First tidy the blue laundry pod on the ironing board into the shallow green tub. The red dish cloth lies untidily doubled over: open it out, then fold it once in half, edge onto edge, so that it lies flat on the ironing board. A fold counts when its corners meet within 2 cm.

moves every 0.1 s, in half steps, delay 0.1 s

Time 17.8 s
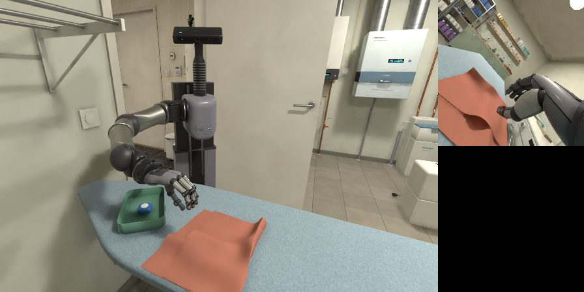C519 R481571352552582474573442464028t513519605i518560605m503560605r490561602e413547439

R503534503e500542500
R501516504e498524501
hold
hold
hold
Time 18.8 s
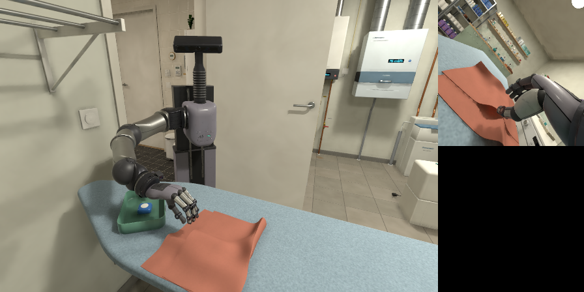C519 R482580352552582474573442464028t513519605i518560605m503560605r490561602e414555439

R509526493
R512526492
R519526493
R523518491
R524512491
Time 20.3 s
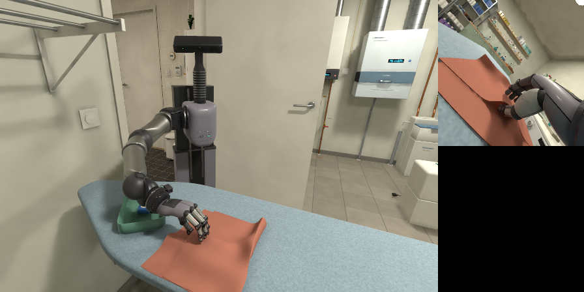C519 R489588348552582474573442464021t513523605i518557605m503556605r490557602e425560436

Rt500505500i500496500m500495500r500495500
Rt500505500i500496500m500495500r500495500
Rt500505500i500496500m500495500r500495500
Rt500505500i500496500m500495500r500495500
Rt500505500i500496500m500495500r500494500
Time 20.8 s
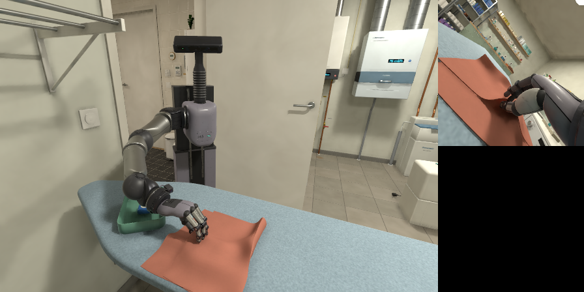C519 R489588348552582474573442464007t513531605i518551605m503549605r490549602e426560436

Rt500506500i500495500m500495500r500494500
Rt500506500i500495500m500495500r500494500
Rt500507499i500495500m500494499r500494500
Rt500506499i500493499m500493499r500495499
Rt500504498i500492498m500492498
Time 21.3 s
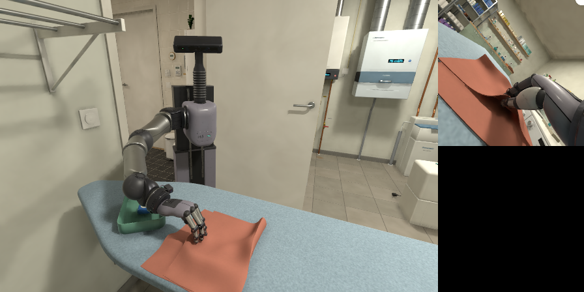C519 R489588348552582474573442464000t513533606i518547607m503545607r490540603e426560436

Rt500505498i499491497
Rt501517495m501495497r500499500
Rt503530489i498487495m501492495
Rt505541481i498481491m502489493
Rt505541479i498478489m502488492
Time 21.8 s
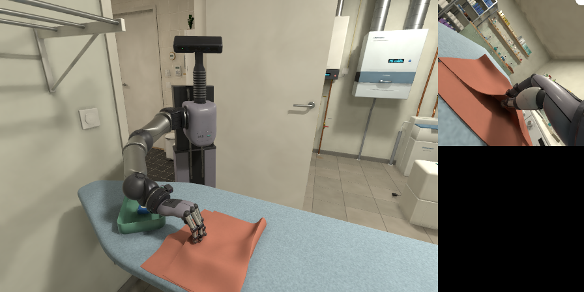C519 R489588348552582474573442464000t512533606i518546606m502543607r490539602e426560436

Rm503488493
hold
hold
hold
hold
R508492506
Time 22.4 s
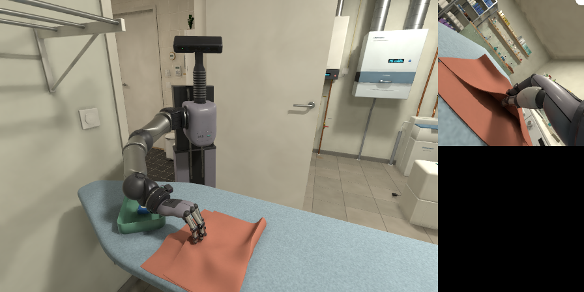C519 R489588348552582474573442464000t513535606i517546606m505543607r489539603e426560436

R515486508
R522480512
R527480513
R529484515
R529490515
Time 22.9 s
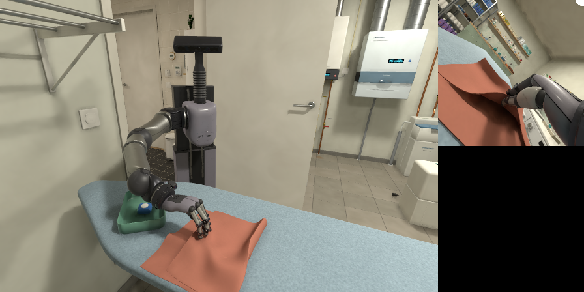C519 R492586349552582474573442464000t513535606i517546606m505543607r489539603e425558436

R530496518
R530502518
R531508520
R528512519
R526516519
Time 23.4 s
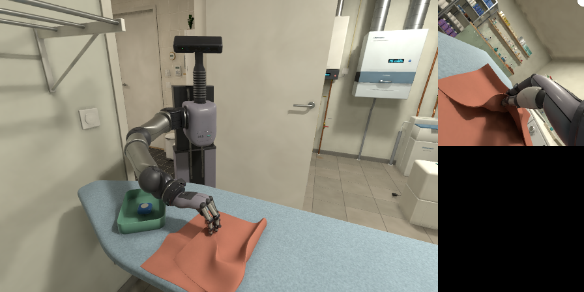C519 R498586352552582474573442464000t513535606i517546606m505543607r489539603e424557436

R521516517
R514510513
R509504508
hold
hold
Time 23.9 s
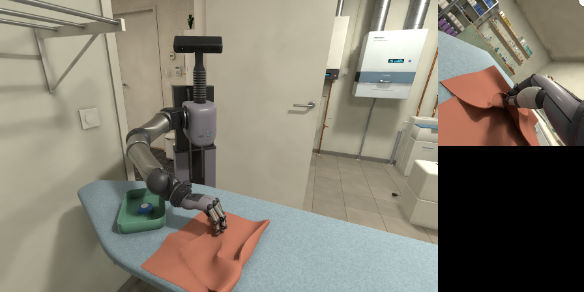C519 R502589354552582474573442464000t513535606i517546606m505543607r489539603e423559436

hold
R502504501
R502512499
R502516499
R502516499
R502514501
R503514503
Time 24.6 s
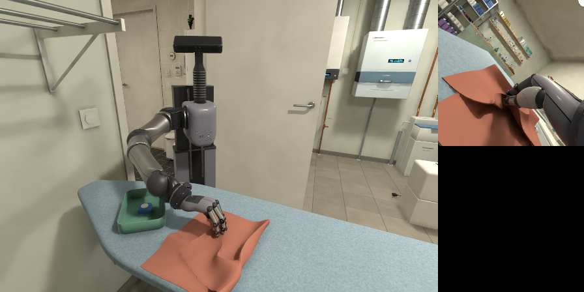C519 R502590354552581474573442464000t513535606i517547607m505544607r489539603e424560436

R505512511
R506512519
R507510525
R509510531
R507510533
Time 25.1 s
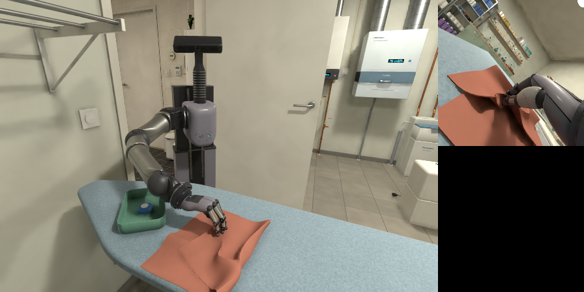C519 R502590356552581473572441464000t513536606i517548607m505544607r489540603e422560437

R507510533
R507512533
R507512533
R507510533
R507510531502498501500
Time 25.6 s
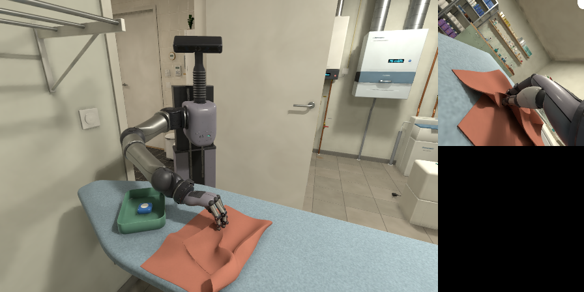C519 R503590361552581473572441464000t513536605i517548607m505544607r489540603e417558438

R507510523
hold
hold
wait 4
R504500505
R505490503
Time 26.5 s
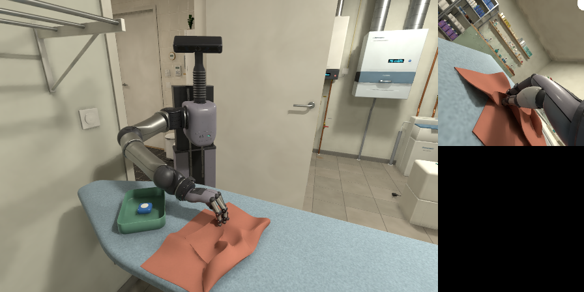C519 R503590365552581473572441464000t513536605i517548607m505544607r489540603e414558439

R504480499
R505472494
R504470484
R505472476
R507478465
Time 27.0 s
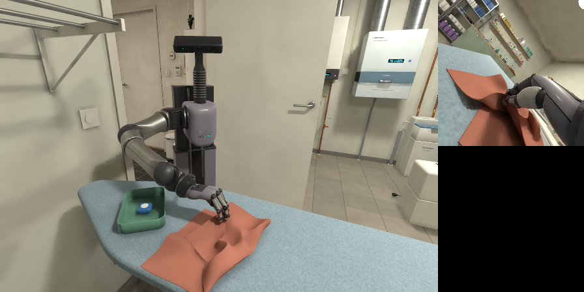C519 R504587364552581474573442464000t513536606i517548607m505544607r490539602e416555438

R507482460
R502488464
R497494476
R492506488
R489516499
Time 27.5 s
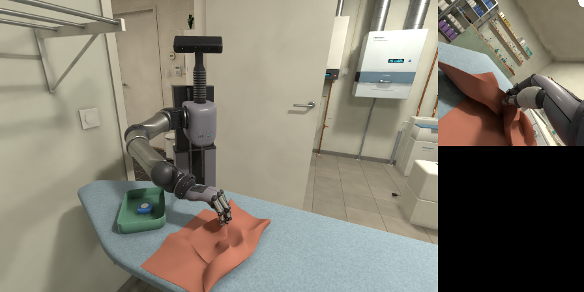C519 R504584356552582475573442464000t513536606i517548607m505544607r490538602e423555436

R490526507
R489528512
R493522510
R496510507
hold
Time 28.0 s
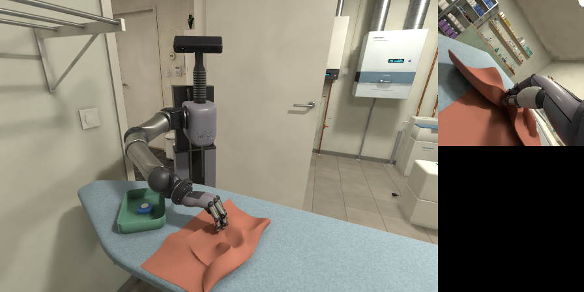C519 R502589357552581474573442464000t513536605i517548607m505544607r490538602e421558437

hold
hold
hold
R501506502
R501512502
R501514502
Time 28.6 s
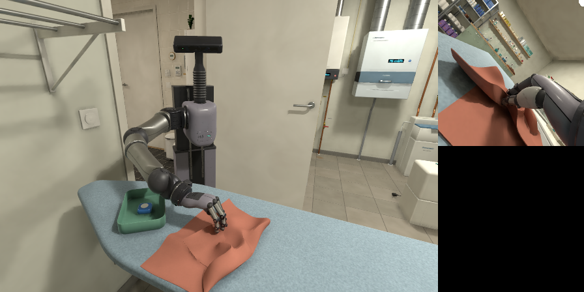C519 R502589357552581474573442464000t513536605i517548607m505544607r490538602e421558437

R501510504
R501508512
R504508520
R506508527
R507508533
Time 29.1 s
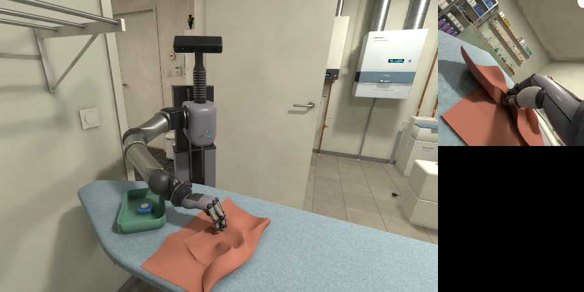C519 R502591358552581474572441464000t513536605i517548607m505544607r490538602e420559437

R507508533
R508508535
R507508533
R507508533
R507508533
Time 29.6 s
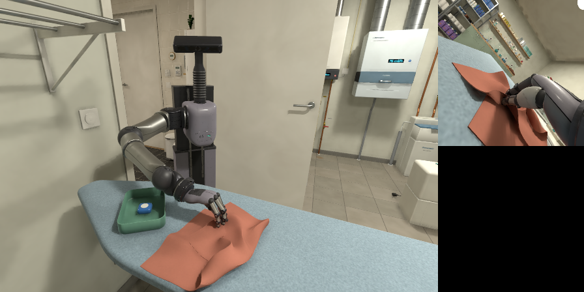C519 R502590363552581473572441464000t513536605i517548607m505544607r490538602e415557439

R507508531
R507508525
hold
hold
hold
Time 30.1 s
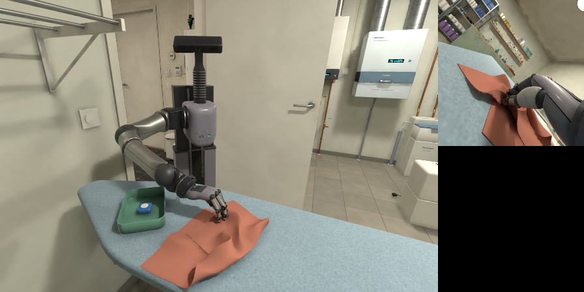C519 R503590368552581473572441464000t513536605i517548607m505544607r490539602e412556440

hold
R504506505
R504504505
R504502505
hold
R502502508
R503502510
R501502510
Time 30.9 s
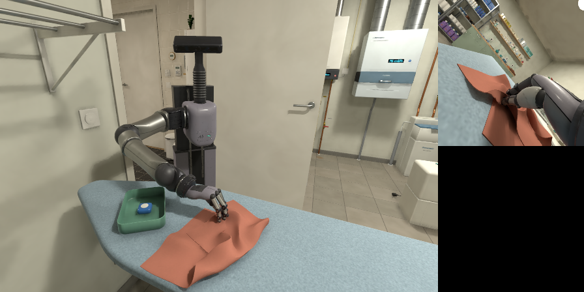C519 R503590368552581474573442464000t513536605i517548607m505544607r490538602e412556440

R501502510
R498502509
R498504509
R496504509
R496502509
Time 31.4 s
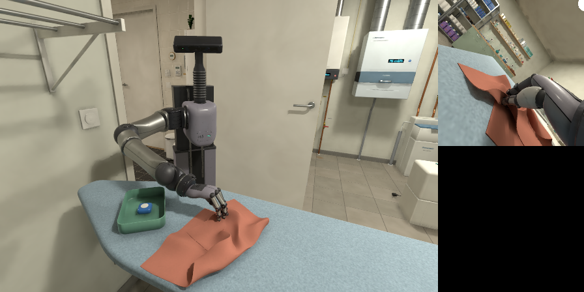C519 R503590370552581474573442464000t513536605i517548607m505544607r490538602e411555440

R496502509
R498502509
R498502509
R498502509
R498502509
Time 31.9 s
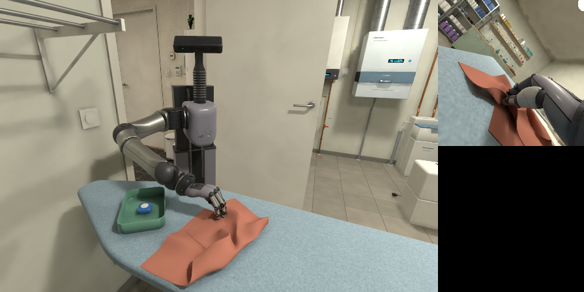C519 R502590371552581474573442464000t513536605i517548607m505544607r490538602e410555441

R498502509
hold
R500502506
R499502504
hold
hold
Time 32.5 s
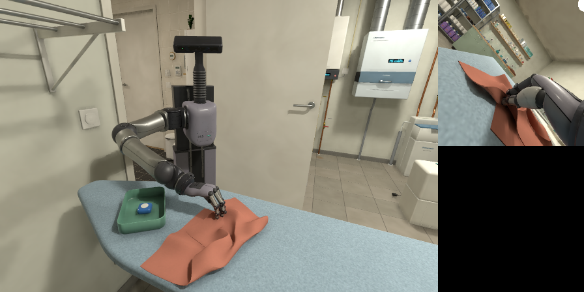C519 R502590372552581474573442464000t513536605i517548607m505544607r490538602e409555441

R501488496
R501474489
R502458485
R501448483
R500444477e511482495
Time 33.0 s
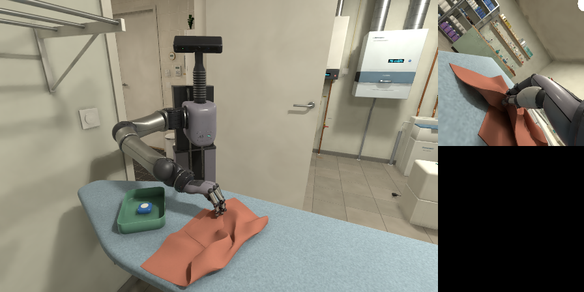C519 R502586370552581475573442464000t513536605i517548607m505544607r490538602e409553441

R501442473499500498500
R498440465
R499440461497500497500
R499436459497500497500
R499434459496502495500
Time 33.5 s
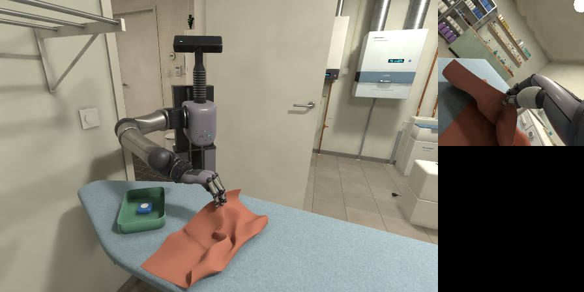C519 R501574363553581474572441464000t513536605i517548607m505544607r490538602e413549439

R496430464
R496430470496502495500
R494428481
R493424490496502495500
R493422496496504495500
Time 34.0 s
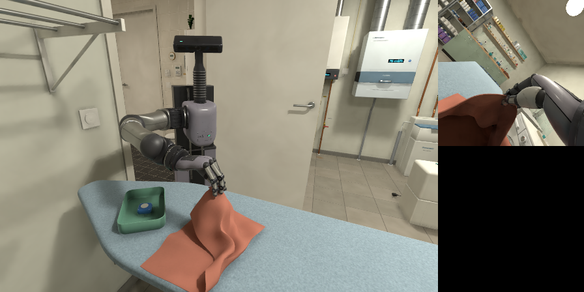C519 R500560356556578472570438464000t513536605i517548607m505544607r490538602e419545438

R491422498496504493500
R491424498496506493500
R491424498496506493500
R494424500496506493500
R494424502496504495500
